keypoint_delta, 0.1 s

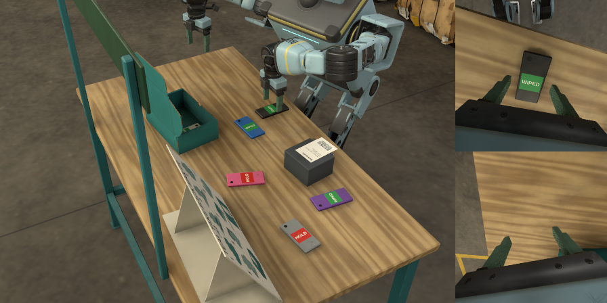R -142 1014 1864, -1 100 -1, 72 0 -70, 84. L 136 1133 1627, 0 100 0, 48 0 -88, 79. Base. Camera 1172, -2 64 77, 100 3 0

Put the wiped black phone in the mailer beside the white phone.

R500500500 L500521500500499499500499500 B500500500
